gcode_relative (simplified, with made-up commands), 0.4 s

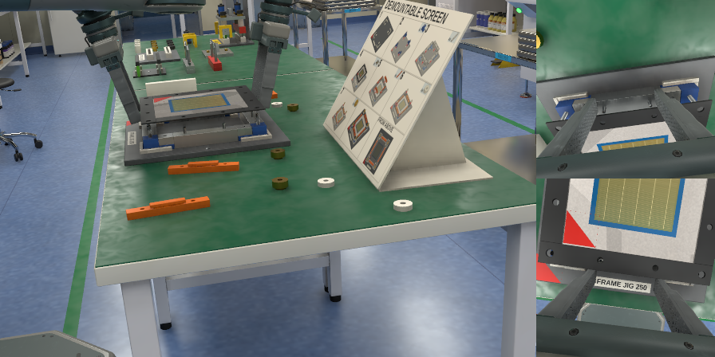R 405 49 69, 24 0 -97, 0 -100 0, 90. L 678 51 69, -25 0 -97, 0 -100 0, 90. Base. Camera 449 -1375 385, 15 93 -33, 98 -19 -7

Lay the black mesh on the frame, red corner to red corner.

T1 G91 G1 X-0.3 Y-0.3 Z-6.8 A0.0 B0.0 C0.0 S89.4
T2 G91 G1 X-0.5 Y0.7 Z-7.5 A0.0 B0.0 C0.0 S89.4
